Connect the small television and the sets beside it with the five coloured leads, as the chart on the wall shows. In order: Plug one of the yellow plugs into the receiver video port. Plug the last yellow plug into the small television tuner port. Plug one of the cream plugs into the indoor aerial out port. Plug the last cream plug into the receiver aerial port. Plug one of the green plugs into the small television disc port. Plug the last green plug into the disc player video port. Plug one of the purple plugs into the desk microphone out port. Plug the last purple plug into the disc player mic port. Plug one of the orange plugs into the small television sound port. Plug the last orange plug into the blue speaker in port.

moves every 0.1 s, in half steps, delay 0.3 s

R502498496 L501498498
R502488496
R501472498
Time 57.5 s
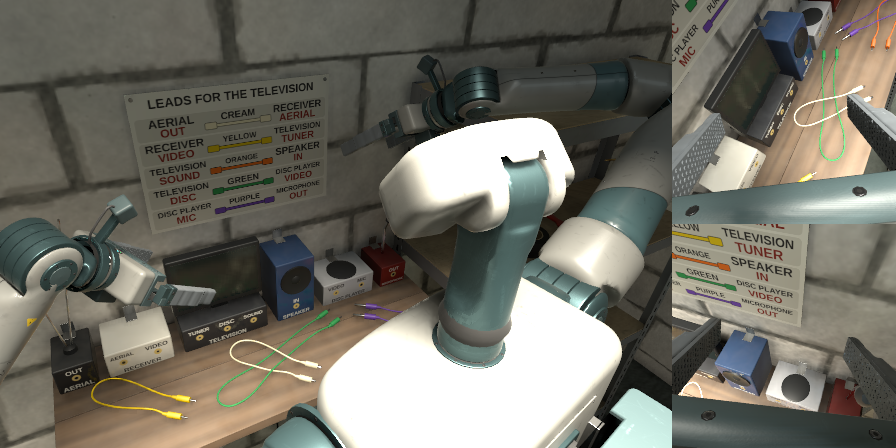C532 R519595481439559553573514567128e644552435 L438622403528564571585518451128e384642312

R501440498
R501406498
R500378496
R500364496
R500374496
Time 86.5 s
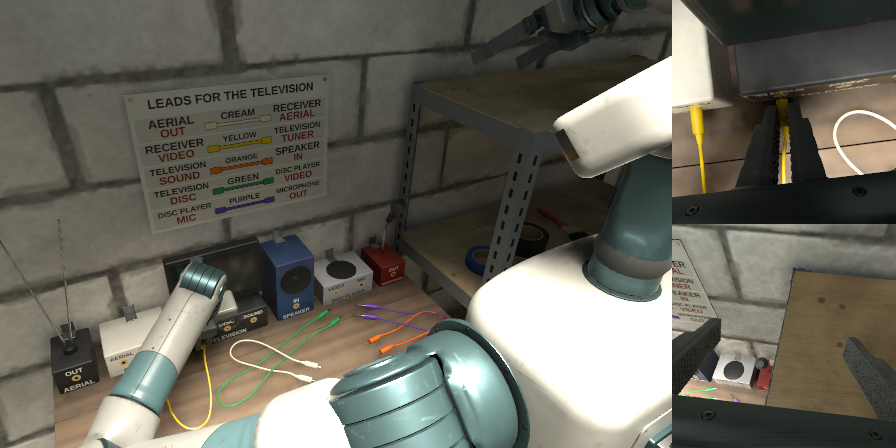C532 R581552490449559563583514554128e693527417 L431697438481592535588500547010e429654333

L500498500
L500498497
L501498496
hold
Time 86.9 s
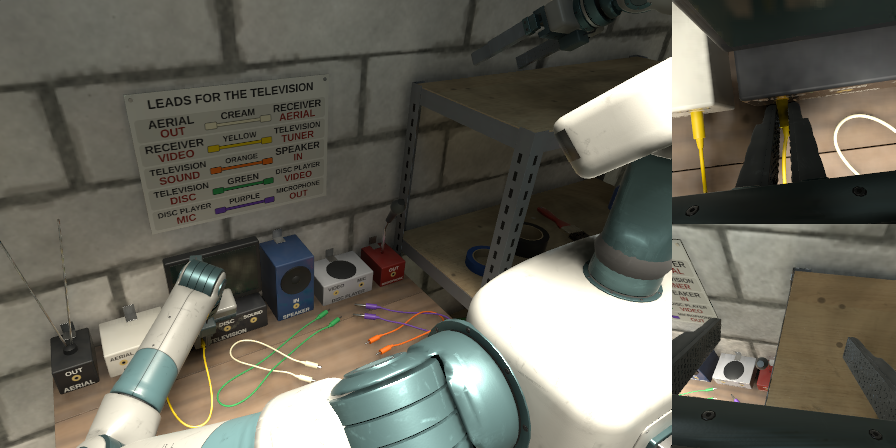C532 R581552490449559563583514554128e693527417 L430697439481592535588500547010e429654334

hold
hold
hold
hold
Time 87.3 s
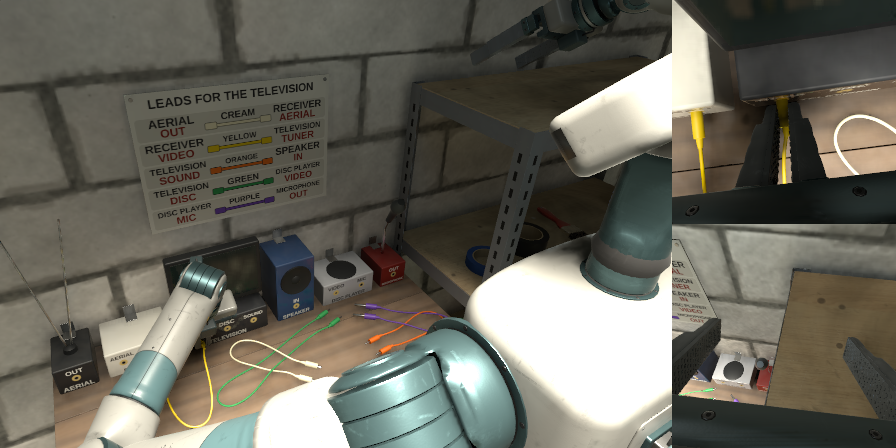C532 R581552491449559563583514554128e693527417 L430697439480591536588500547010e429654333

hold
L501498496
hold
hold
hold
L500498494500500500519
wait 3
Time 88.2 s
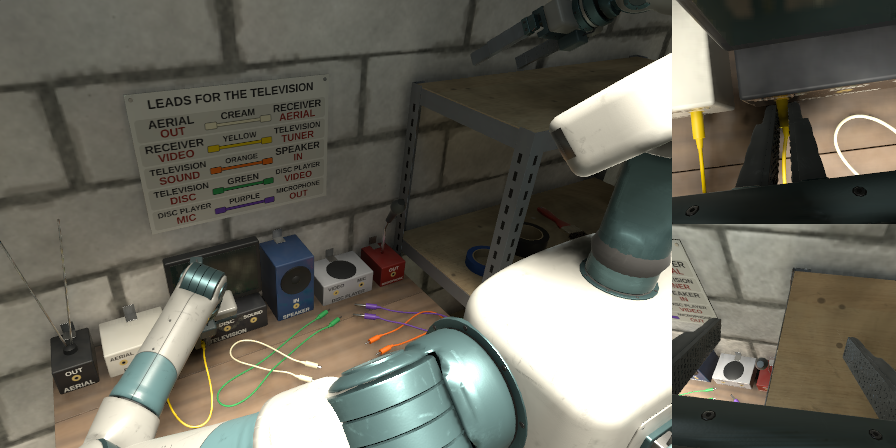C532 R581552491449559563583514554128e693527417 L430697439480591537588500547010e429654332

L501496499
L503486497
L504470493500502500500
L508446486500508500500
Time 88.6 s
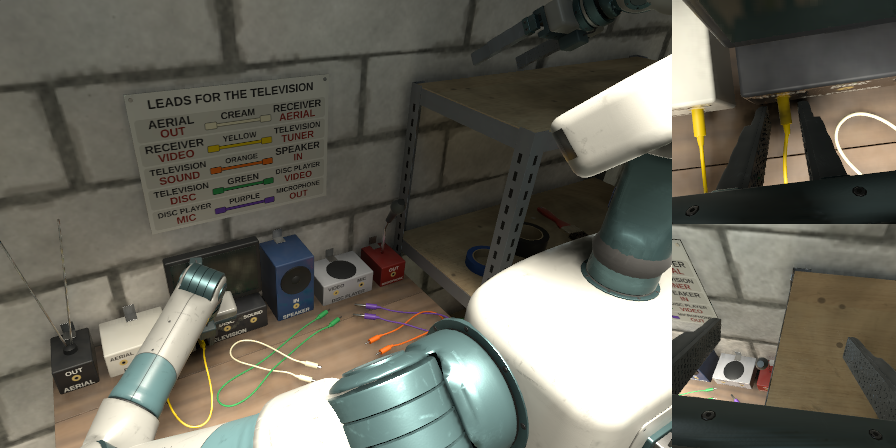C532 R581552490449559563583514554128e693527417 L430697439480591537588500547029e429654332

L512430481500518500500
L522432483500530500500
L531446488500542500500
L538468492500548500500
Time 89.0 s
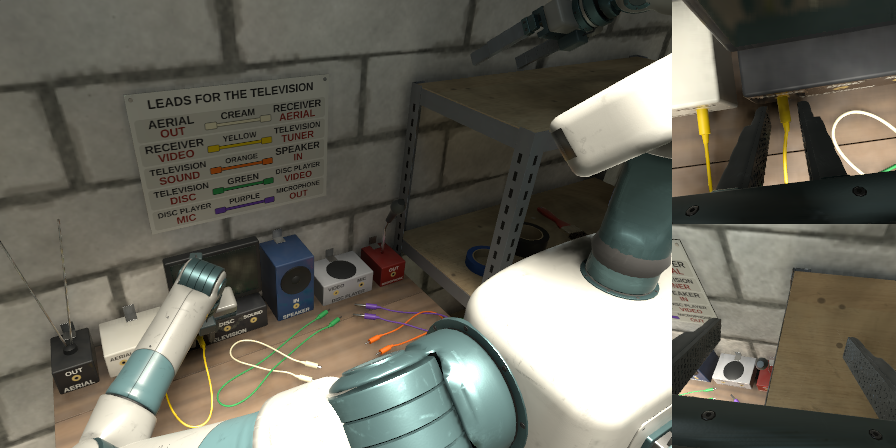C532 R581552491449559563583514554128e693527417 L431693438480591537589500546029e428653332

L544484495499552499500
L548494496499554499500
L549498498500554500500
L551500499501554499500
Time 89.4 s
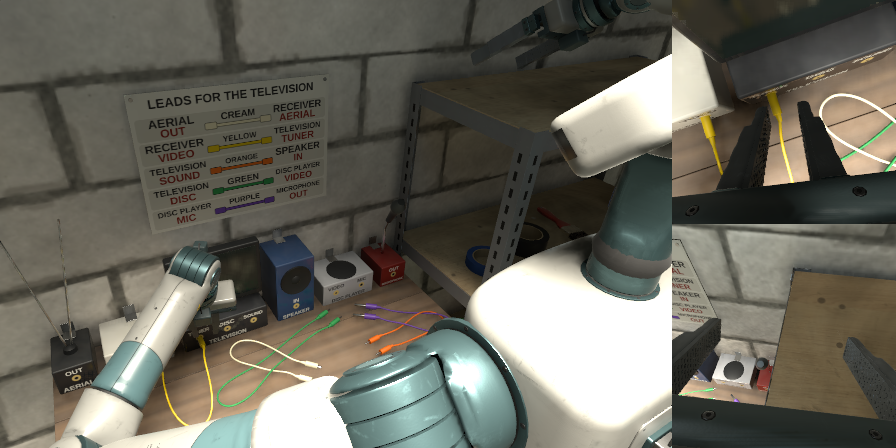C532 R581552491449559563583514554128e693527417 L435685436488591541597501526029e424648330

L551500499501552499500
L549500498501552499500
L549500498500552500500
L549500498500554500500
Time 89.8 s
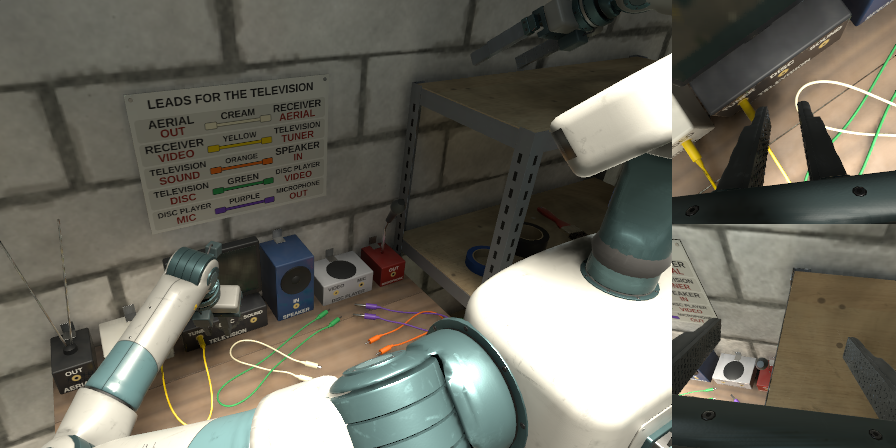C532 R581552491449559563583514554128e693527417 L443685436500591542600501498029e423646328

L549500495500554500500
L549502495499554499500
L549502495499554499500
L549500495500554500500
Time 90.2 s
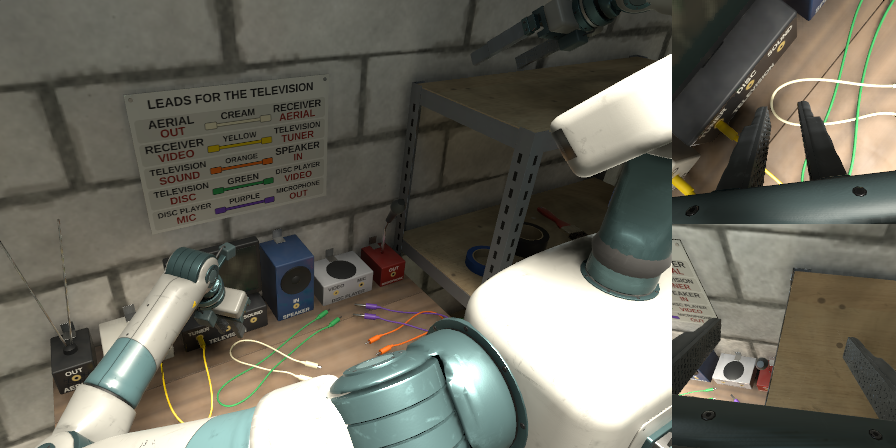C532 R581552491449559563583514554128e693527417 L450685436512591540596501470029e423645329

L549500495501552499500
L548500493501552499500
L548500493500552500500
L548500493500554500500
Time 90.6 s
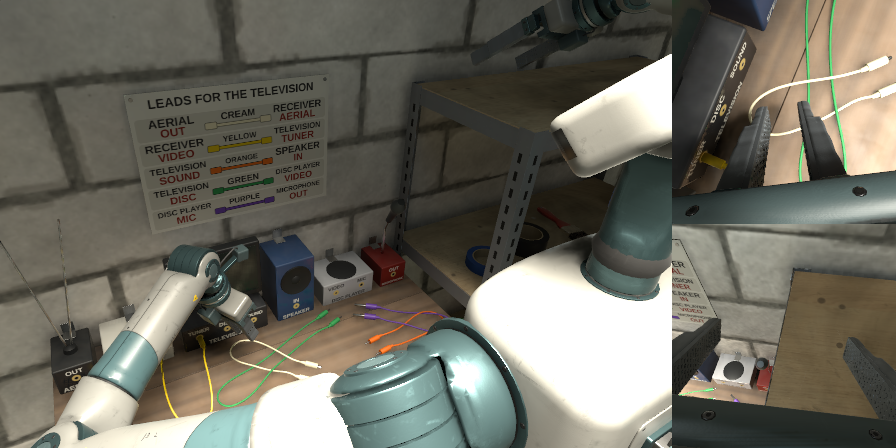C532 R581552491449559563583514554128e693527417 L458686436523591535583500445029e423644332

L548500493500554500500
L547502492499554499500
L547500492500552500500
L547500492500552500500e516506546
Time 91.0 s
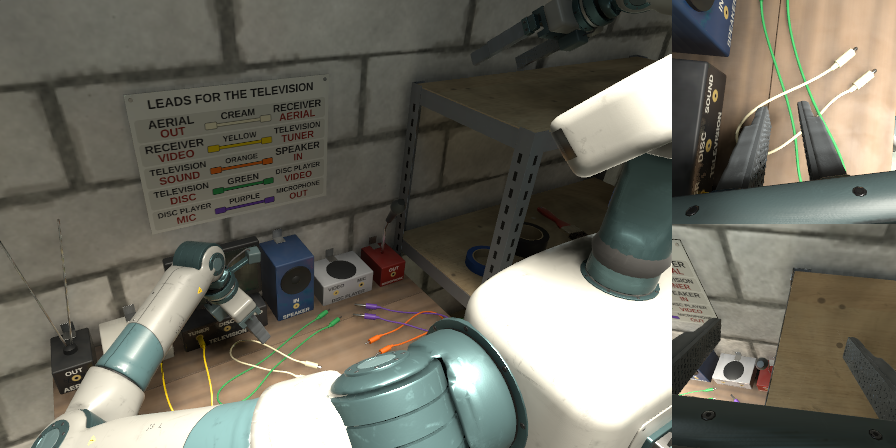C532 R581552491449559563583514554128e693527417 L465686435532591527565500424029e423644336

L547500492500552500500
L544500492500554500500
L545500491500554500500
L544502492500554500500
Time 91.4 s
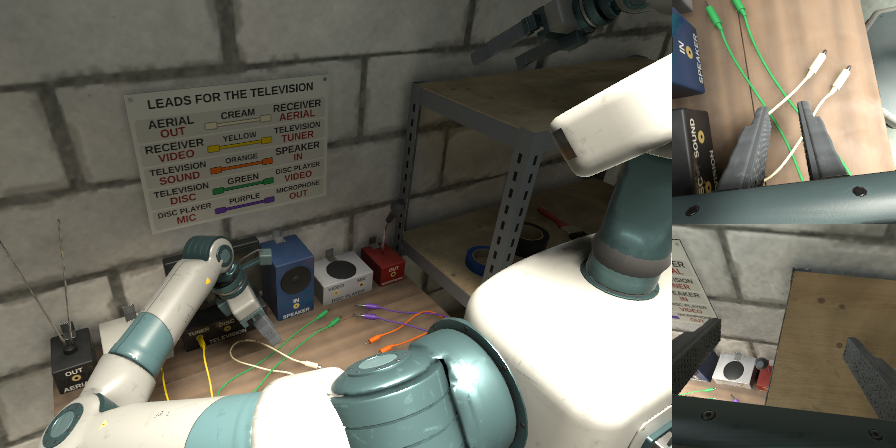C532 R581552491449559563583514554128e693527417 L472686434538591517541500409029e425644342

L545502491500554500500
L542502491500552500500
L542502491500552500500
L537512491500550500500
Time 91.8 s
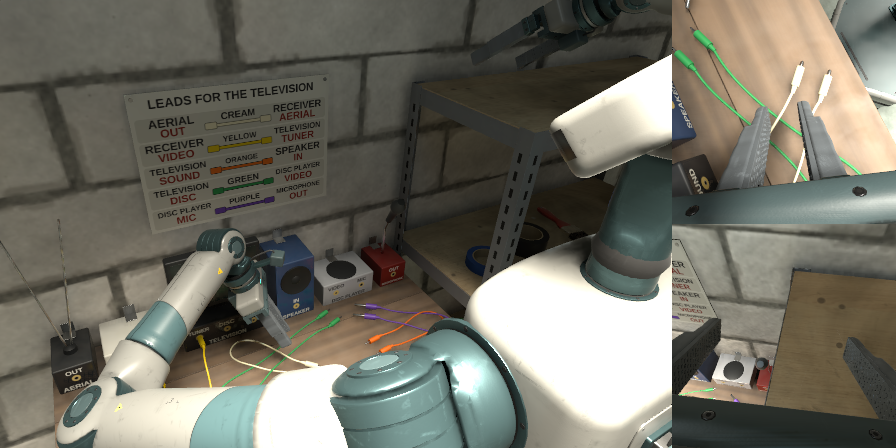C532 R581552491449559563583514554128e693528417 L479687434541591506514500401029e427644349

L530522492500548500500
L521530493499538499500
L511530494500528500500
L504522496500516500500
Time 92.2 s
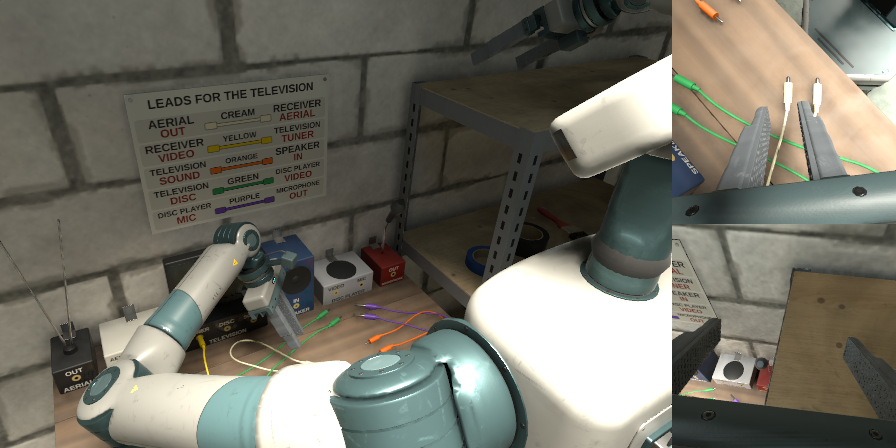C532 R581552491449559563583514554128e693528417 L485688433541591494486500401029e430644357

hold
hold
hold
hold
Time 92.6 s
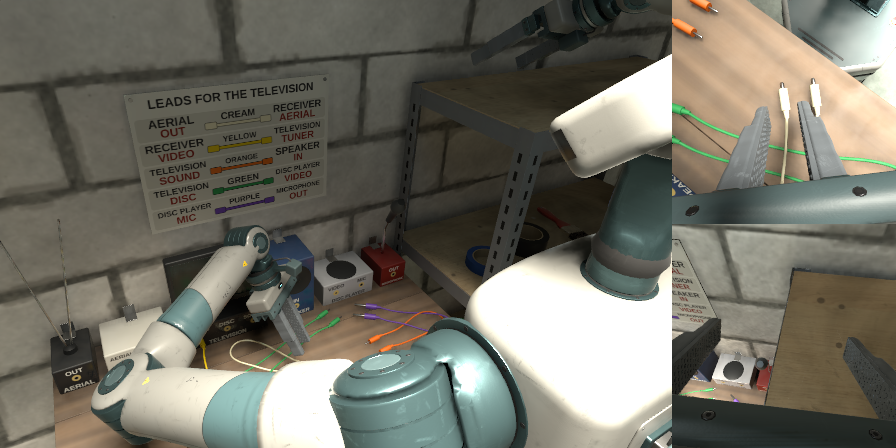C532 R581552491449559563583514554128e693528417 L487692432540591488471500404029e433645361

hold
hold
L499498499
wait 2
L503506497500500500494
L507516496
L515534493
L521546490
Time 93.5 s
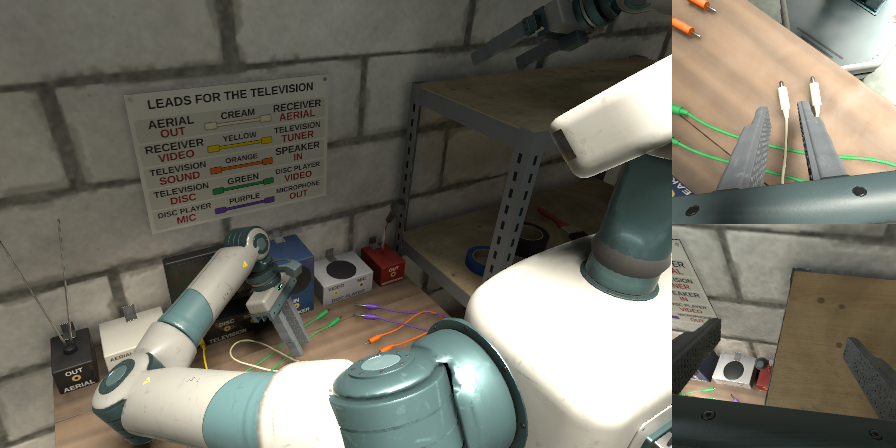C532 R581552491449559563583514554128e693528417 L487693432540591487471500404029e433645361

L524552490500498500500
L521546490
L517534494
L511524494
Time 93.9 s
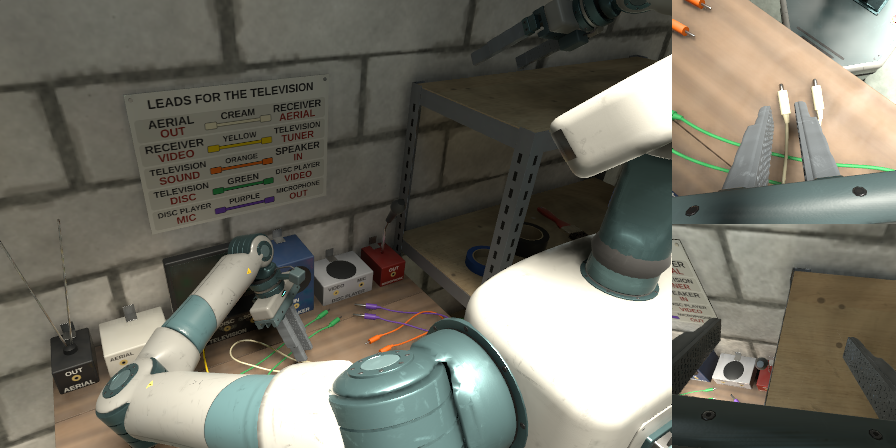C532 R581552491449559563583514554128e693528417 L489698431540591487471499404023e434647360

hold
hold
hold
L500500497503500500477
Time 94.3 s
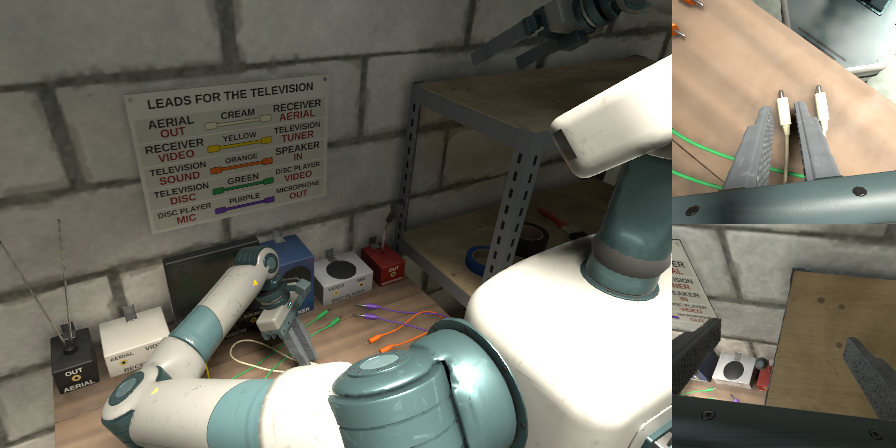C532 R581552491449559563583514554128e693528417 L492703431540591487472499404023e436650359

hold
L500498497
L500498497500500500500
hold
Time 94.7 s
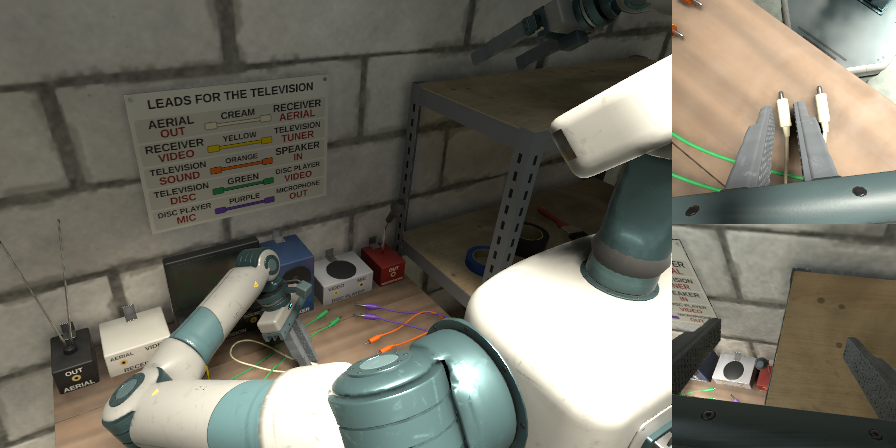C532 R581552491449559563583514554128e693528417 L492704431540591488472500404011e436650359

hold
hold
L501486499
L500470500500498500500
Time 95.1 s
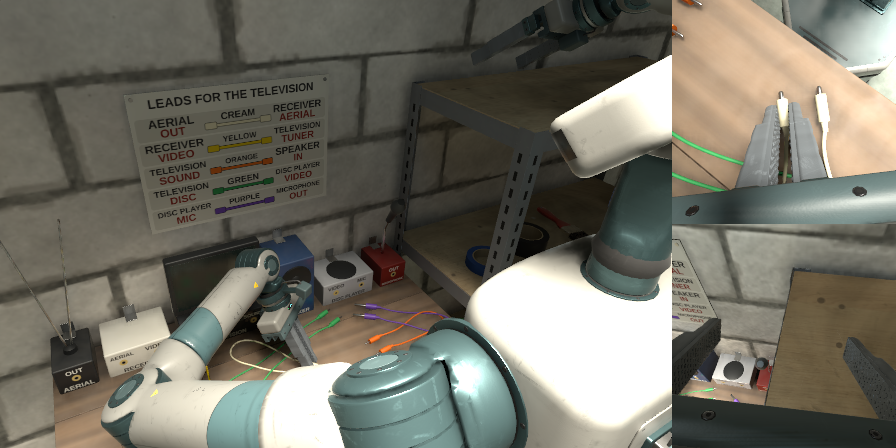C532 R581552491449559563583514554128e693528417 L492704431540591488472500404011e436651359

L500444500500492500500
L496422501500482500500
L489410500500470500500
L477408500500458500500
L466412501500450500500
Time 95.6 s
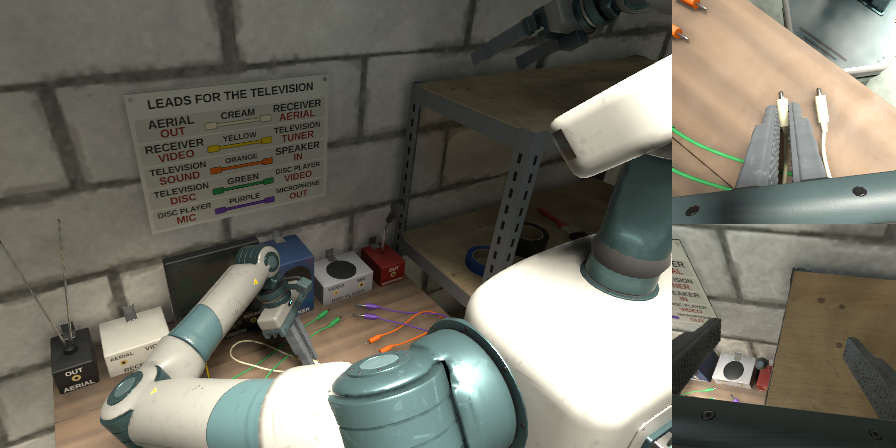C532 R581552491449559563583514554128e693528417 L492701431540591489473500404011e435649359

L458414501501446499500e468474464
L453418499500446497500
L450422499500446497500
L449422498499446499500
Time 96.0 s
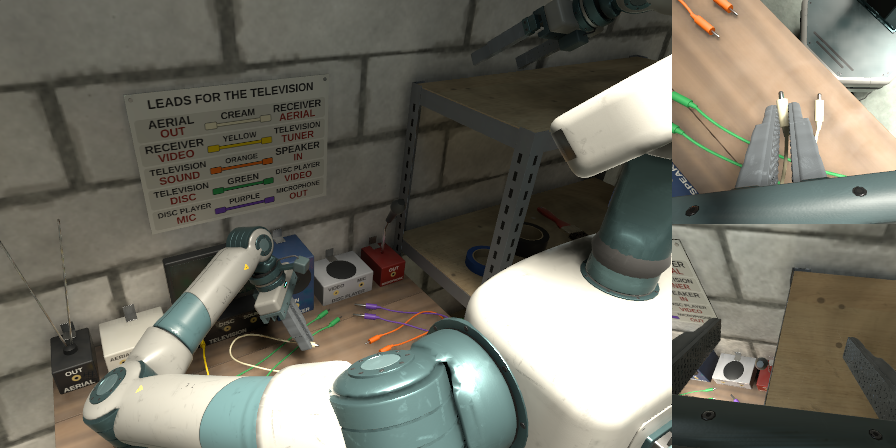C532 R581552491449559563583514554128e693528417 L490687431541591496491500400011e431644357

L448422500500446500500
L448420500500446500500
L446420498500446500500
L445420500500446500500
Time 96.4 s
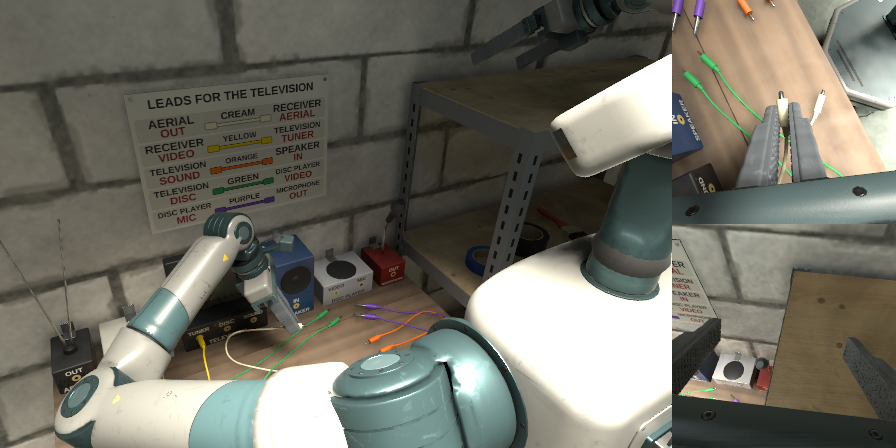C532 R581552491449559563583514554128e693528417 L482675432541591508520500402011e426640350

L446420498500446500500
L445422500500444500500
L446420498500444500500
L445422497500444500500
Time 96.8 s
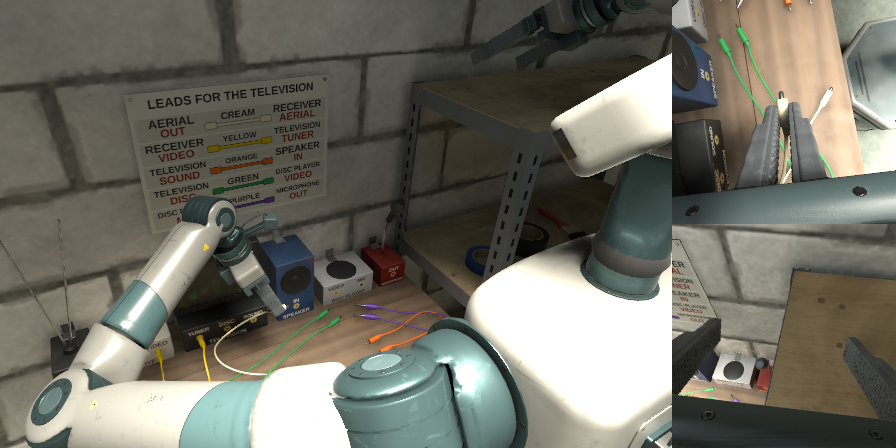C532 R581552491449559563583514554128e693528417 L474663432537591520547500412011e421635345

L445420497500446500500
L443420498500446500500
L443420498500446500500
L445422497500446500500
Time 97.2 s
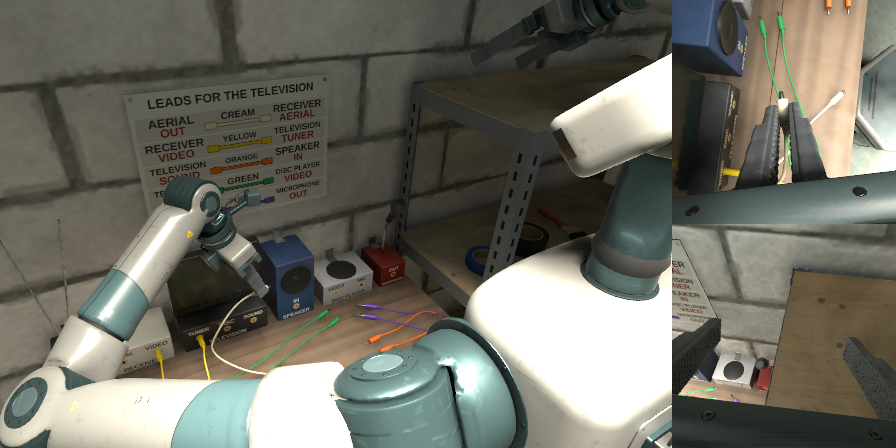C532 R581552491449559563583514554128e693528417 L465652432530591529571500430011e418628341

L443420495501446501500
L443420495501446501500
L443420495501446501500e486436497
L445422494500444500500e486432497
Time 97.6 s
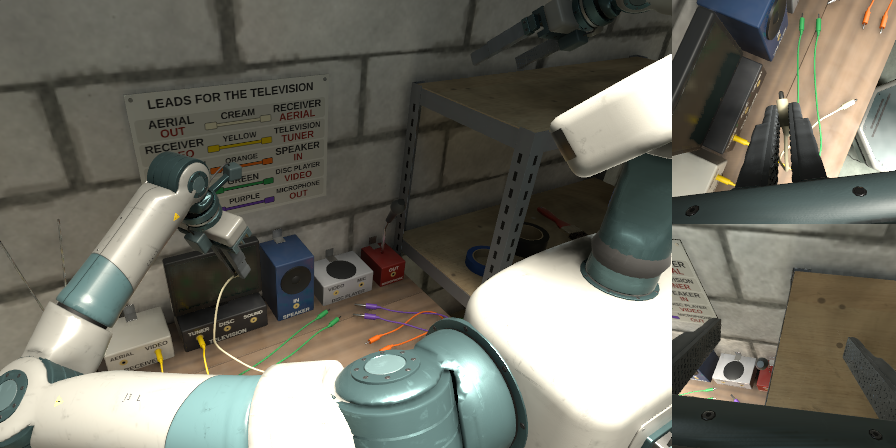C532 R581552491449559563583514554128e693528417 L457640432520591537588500453011e415622340

L443422493500444500500e486420495
L443420493500444500500e487420493
L443420493500446500500e489412492
Re496498501 L443420493500446500500e491408492
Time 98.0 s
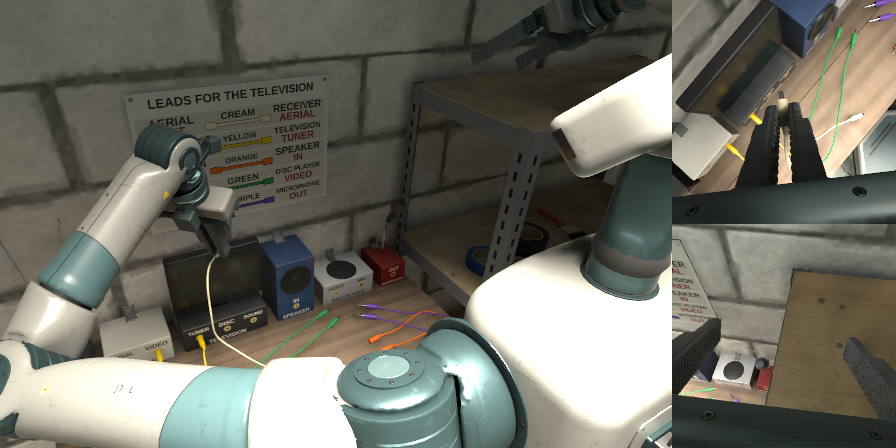C532 R581552491449559563583514554128e693527417 L448628431508591541598500480011e413613339

Re497500503 L442420491501446501500e494402489
L442420491501444501500e497402489
L443424490501446501500e501408493
L442444485500452500500e501428487
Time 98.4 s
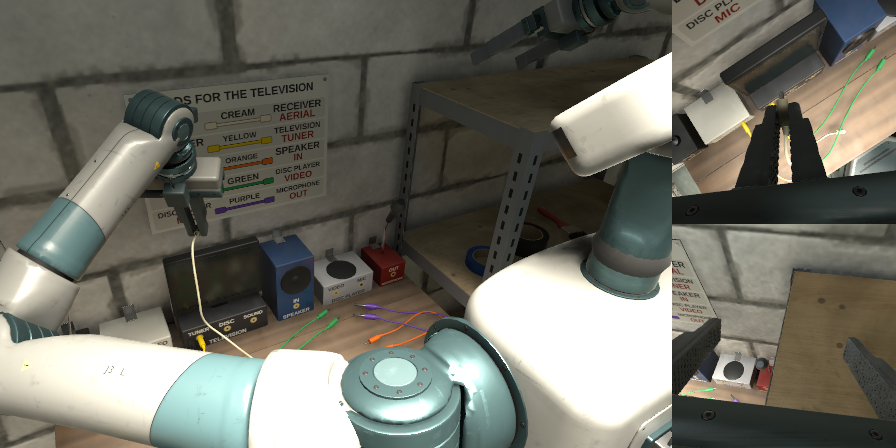C532 R581552491449559563583514554128e693527417 L439616431497591541600500509011e411600338

L440476481500460500500e498452473
L434526473500472500500e492492453
L432572467e488526435
L430606460e486548420
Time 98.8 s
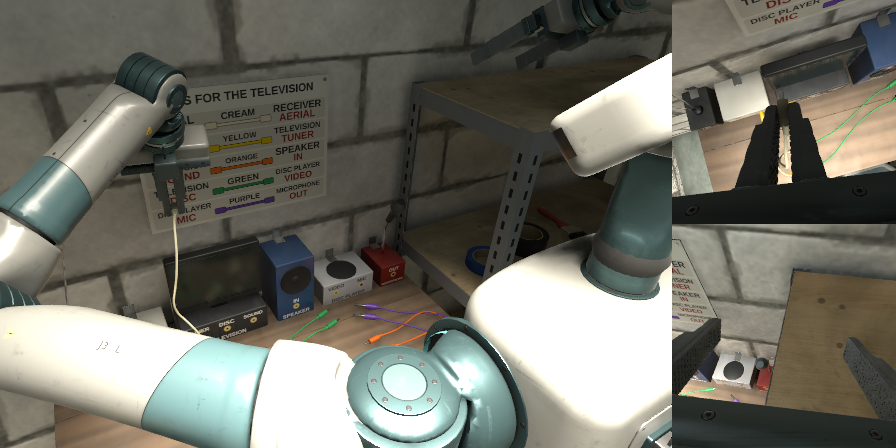C532 R581552491449559563583514554128e693527417 L430605430485591539593500536011e411586336

L430624457
L430630457
L431632459
L431632459
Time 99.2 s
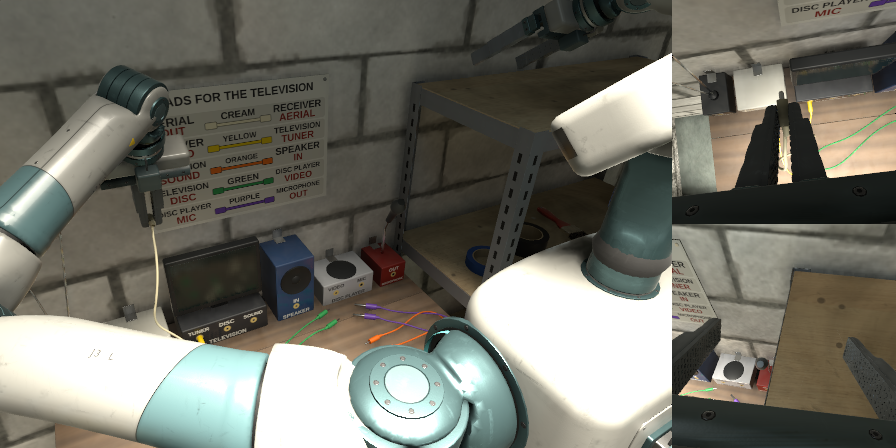C532 R581552491449559563583514554128e693527417 L420612426480591537588500547011e409587327

L431632459
L431634459
L431634456
L430632457
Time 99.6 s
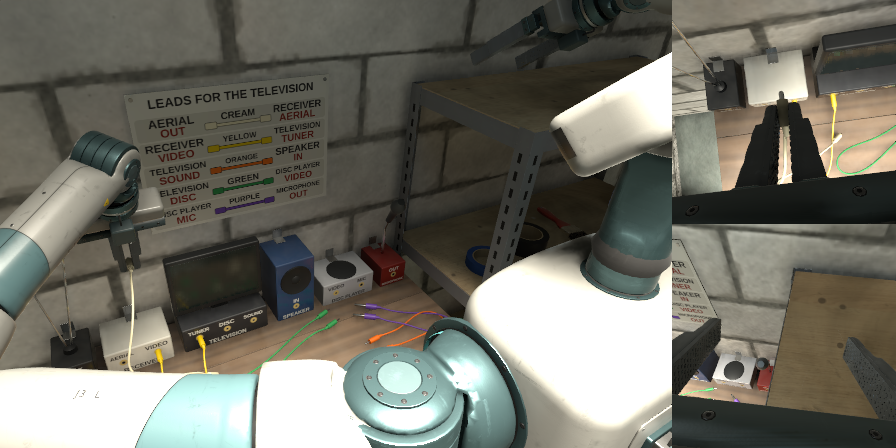C532 R581552490449559563583514554128e693527417 L409633419480591536588500547011e408595315

L434626459
L451592470
L473554479
hold
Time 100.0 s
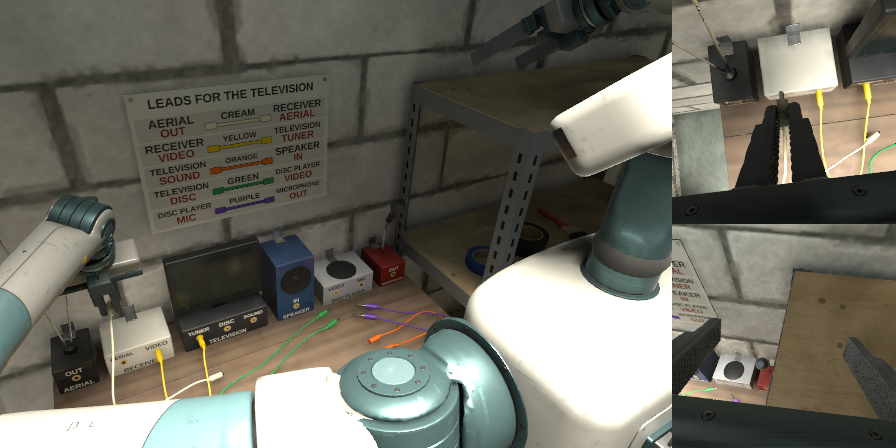C532 R581552490449559563583514554128e693527417 L399653413481591536588500547011e409602304

L499504496
hold
hold
hold
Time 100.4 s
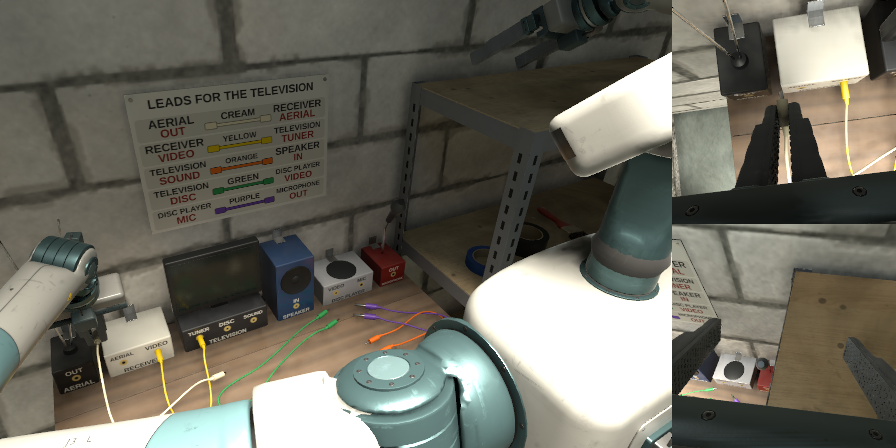C532 R581552490449559563583514554128e693527417 L392665410480591537588500547011e410604300

hold
L503496500
hold
L506496500
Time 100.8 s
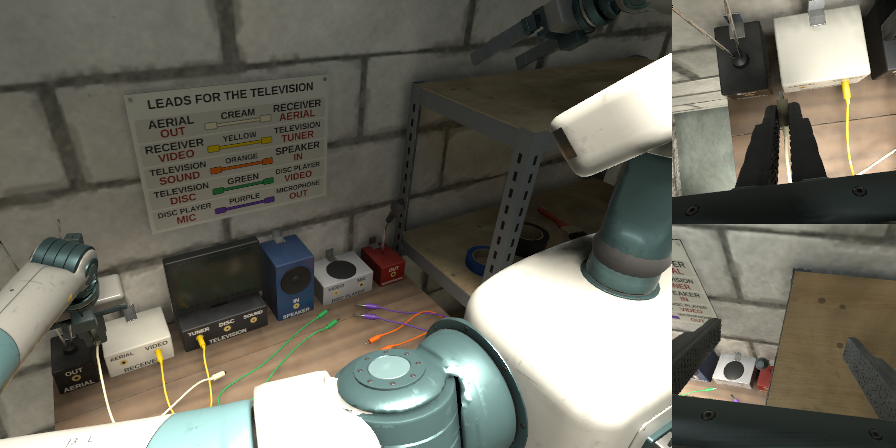C532 R581552491449559563583514554128e693527417 L392665410480591537588500547011e410604300

hold
hold
hold
L501498499
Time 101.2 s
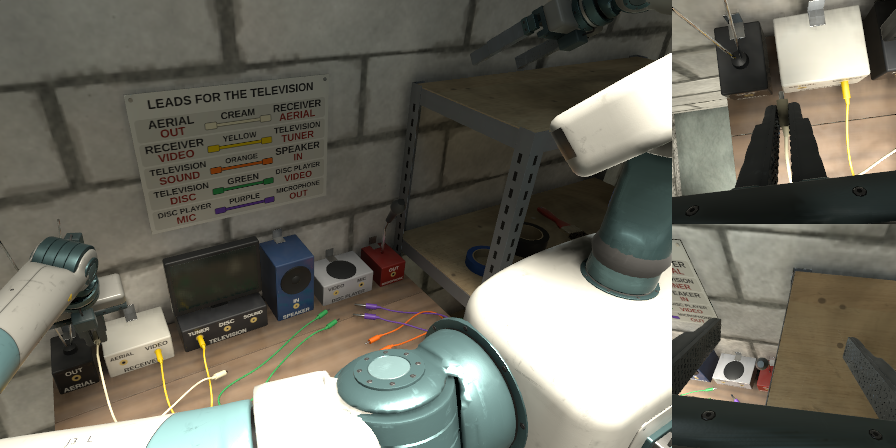C532 R581552490449559563583514554128e693527417 L392665410480591537588500547011e410604300

hold
hold
L480538486
L460578475
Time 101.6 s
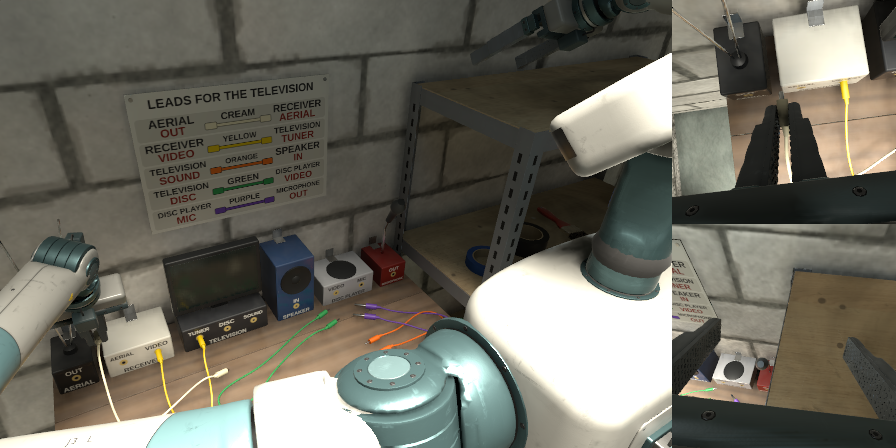C532 R581552490449559563583514554128e693527417 L393665410480591537588500547011e410604300

L440612464
L433626463501500501500
L437624473503500503500
L445614485504500504500
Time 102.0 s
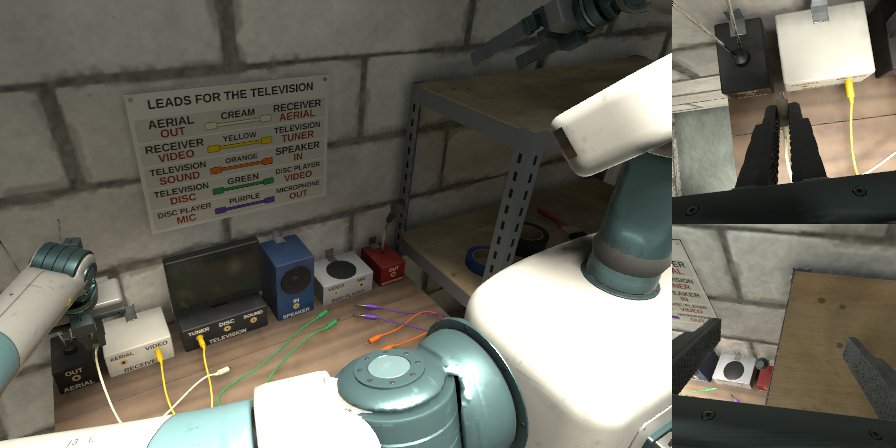C532 R581552491449559563583514554128e693527417 L390669409480591537588500547011e410605299

L460588501
L475562509
L487534510503500503500
hold
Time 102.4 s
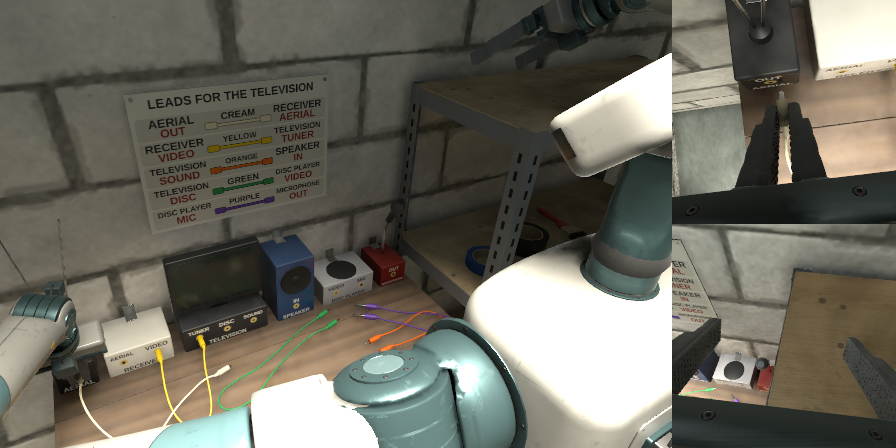C532 R581552490449559563583514554128e693527417 L381688404480591537588500547011e411610298

hold
hold
hold
hold
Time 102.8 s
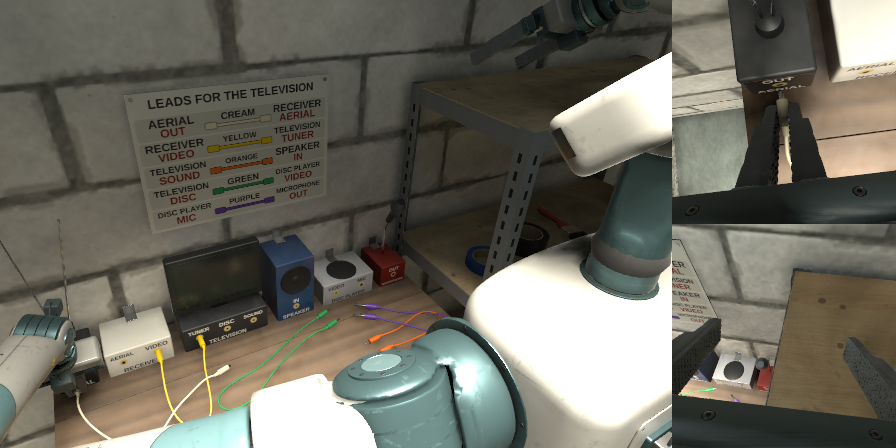C532 R581552491449559563583514554128e693527417 L377696406479590539588500547011e412614300

L503498500
hold
L500500503
L499500507
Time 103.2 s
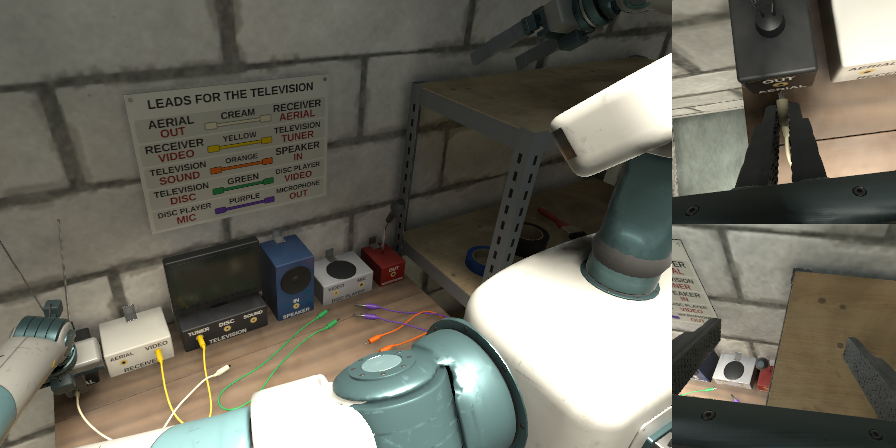C532 R581552490449559563583514554128e693527417 L377697406479590539588500547011e412614300

L496500510
L496498513
L496498513
L496496513
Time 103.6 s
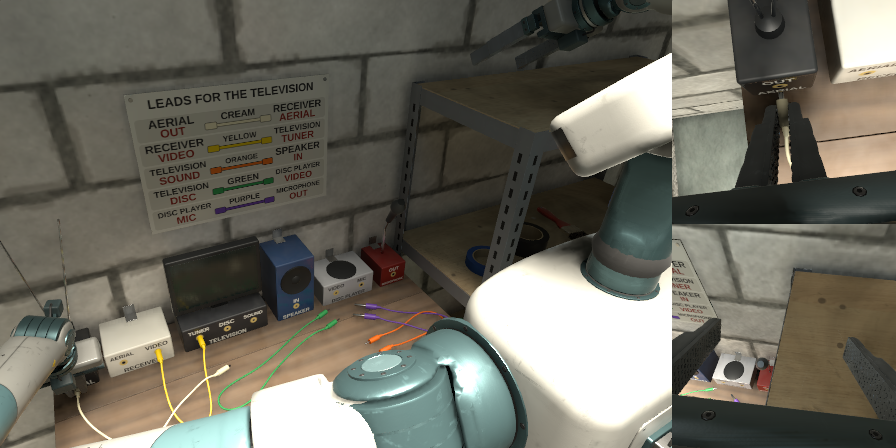C532 R581552490449559563583514554128e693527417 L377697406479590539588500547011e412614300

L495498514
L493498516
L492498520
L490498521
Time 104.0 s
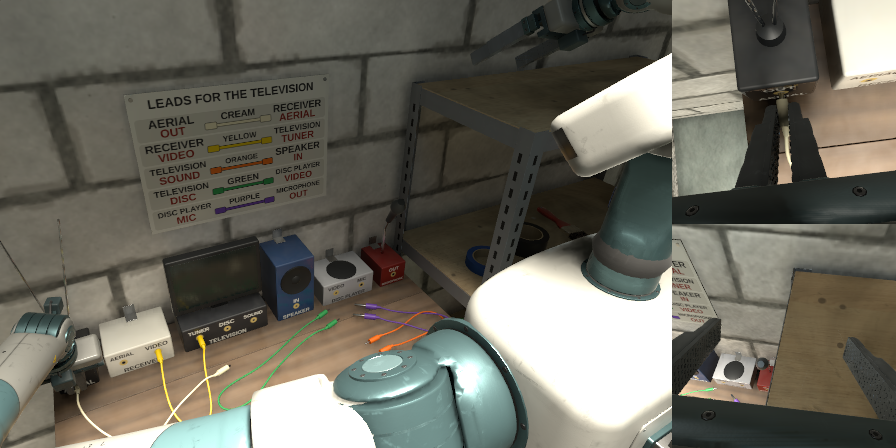C532 R581551490449559563583514554128e693527417 L376697408479590538588500548011e411615302

L492498517
L495498511
L501498501
L503498497
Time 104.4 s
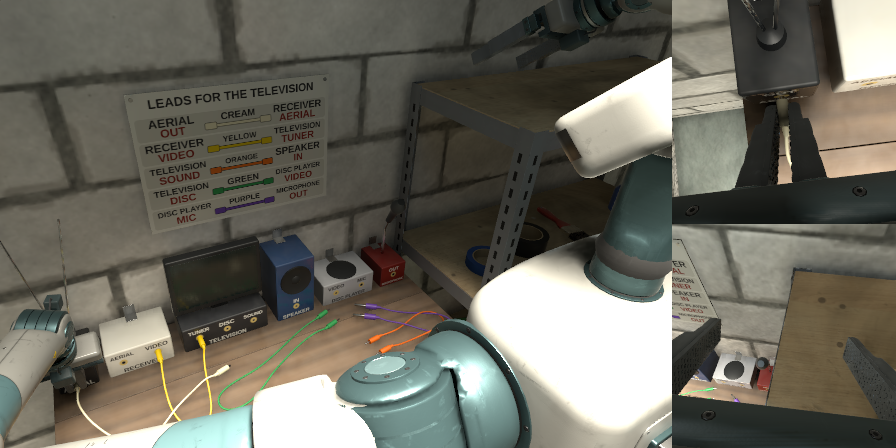C532 R581551490449559563583514554128e693527417 L375697409479590538588500548011e411615304

hold
L504498499
L504498499
hold
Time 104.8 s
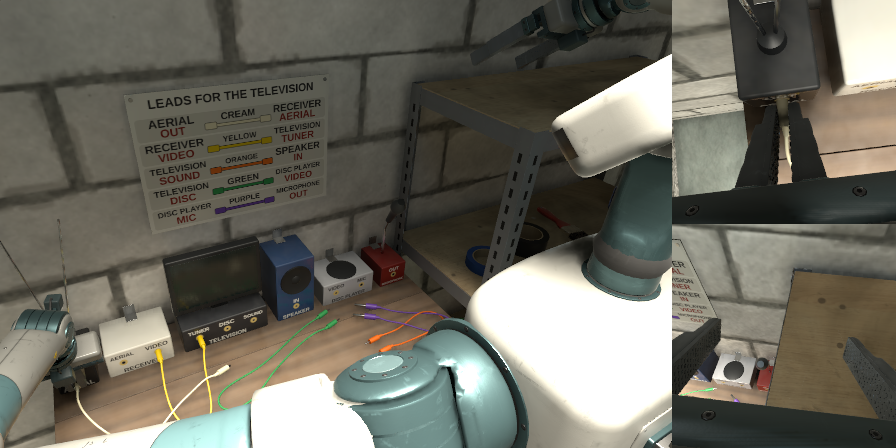C532 R581552491449559563583514554128e693527417 L375697409479590538588500547011e411616304

hold
L504498499500500500519
hold
hold
hold
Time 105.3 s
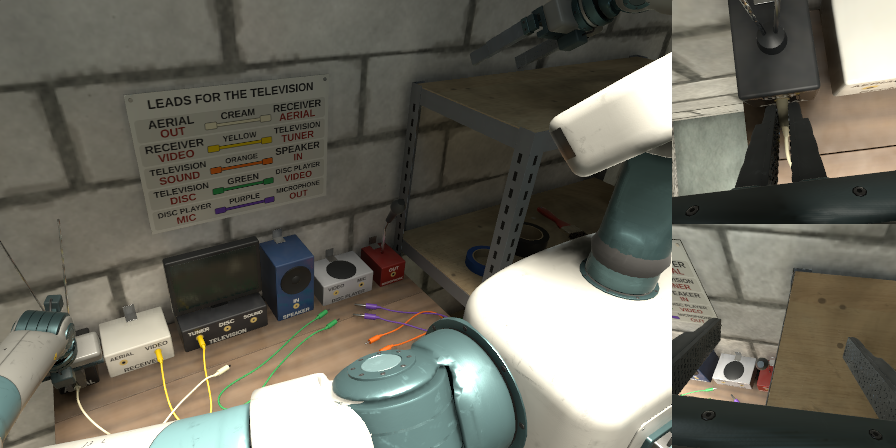C532 R581552491449559563583514554128e693527417 L375697409479590539588500548011e411615304

L503492497
L503482494
L506464491500504500500
L511442486500512500500
L522428485500522500500
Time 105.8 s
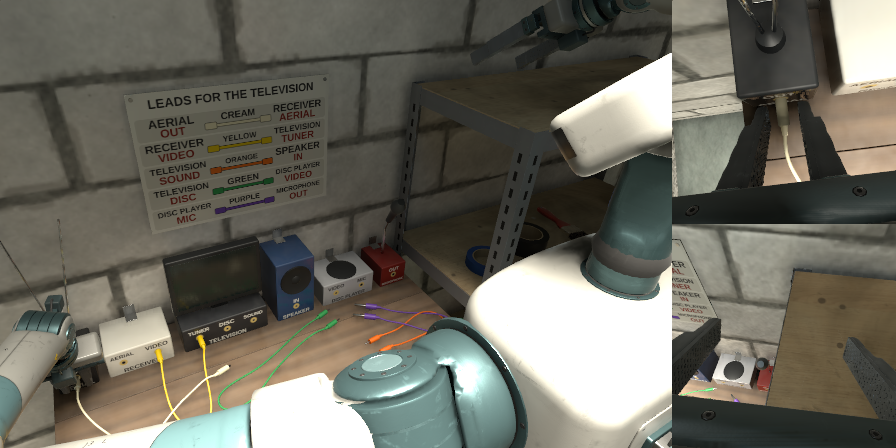C532 R581552490449559563583514554128e693527417 L375697409479590539588500548030e411615303

L544434492499534499500
L567452503499544499500e498478484
L587474514499552499500e499488496
L601488522499554499500e497492509
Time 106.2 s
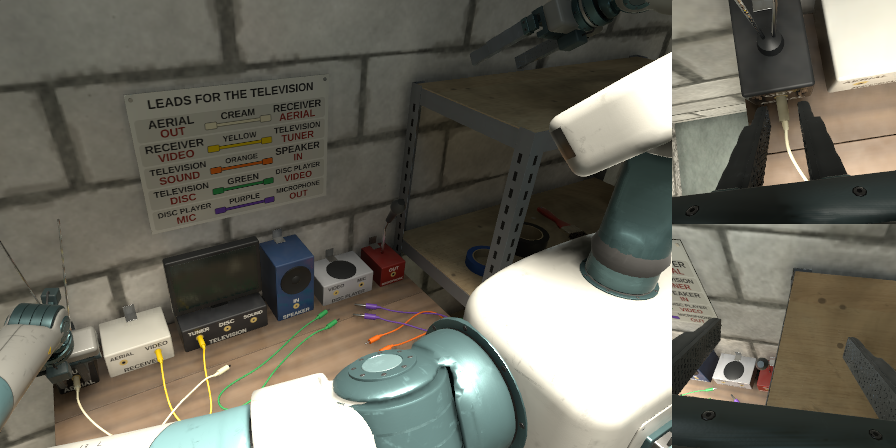C532 R581552491449559563583514554128e693527417 L377690408480590540590501543030e411612300

L609498525497554500500
L614500526497554500500
L615504525497556500500
L615504525499556499500
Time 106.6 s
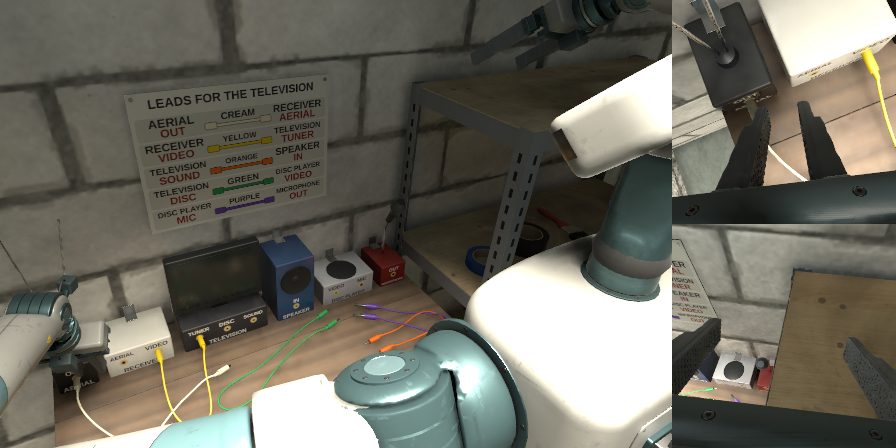C532 R581552490449559563583514554128e693527417 L388685409491590542598501520030e411610298

L614504523499556499500
L614502523499554499500
L614502523499554499500
L614502523499554499500
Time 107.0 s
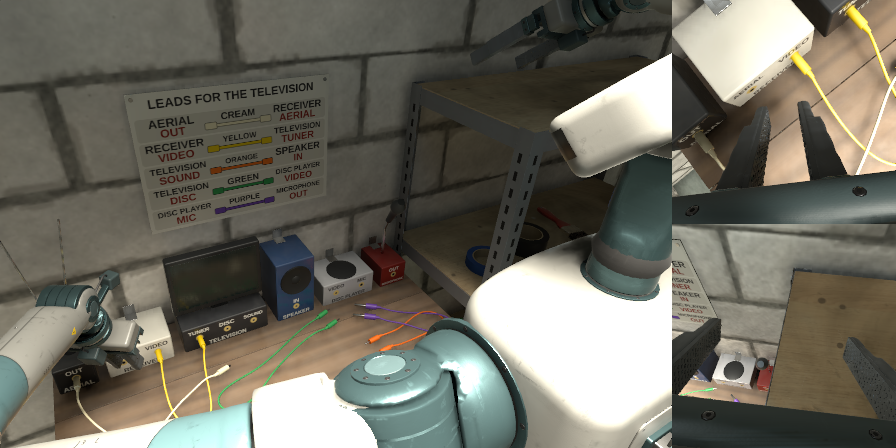C532 R581552490449559563583514554128e693527417 L405686414503591542600501491030e411611301

L614502523499554499500
L608508521497554500500
L597516518497552500500
L579526513497548500500
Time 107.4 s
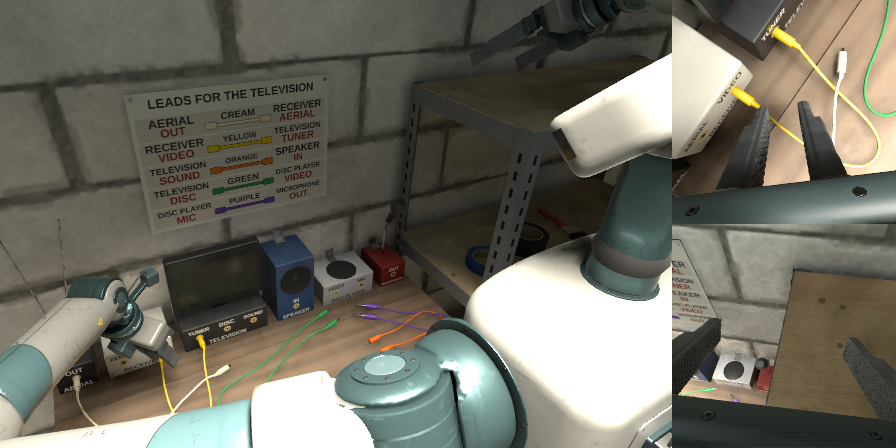C532 R581552491449559563583514554128e693527417 L422686418515591539593500463030e411613307

L554532508500538500500e504514540
L531530502500526500500e503512528
L513520498
hold
